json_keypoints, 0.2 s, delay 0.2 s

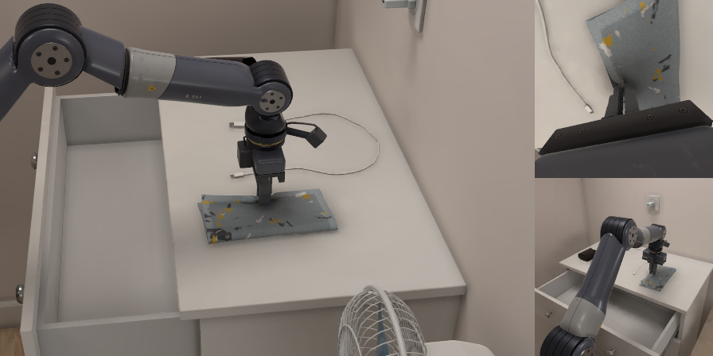R 661 63 970, 0 7 -100, 3 -100 -7, 7. Camera 466 -1152 1897, 13 80 -59, 99 -15 2
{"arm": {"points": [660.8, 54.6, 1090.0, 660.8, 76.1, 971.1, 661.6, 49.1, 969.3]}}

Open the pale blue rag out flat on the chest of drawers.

{"arm": {"points": [661.7, 9.9, 1095.1, 660.8, 57.4, 984.4, 661.6, 38.4, 978.1]}}
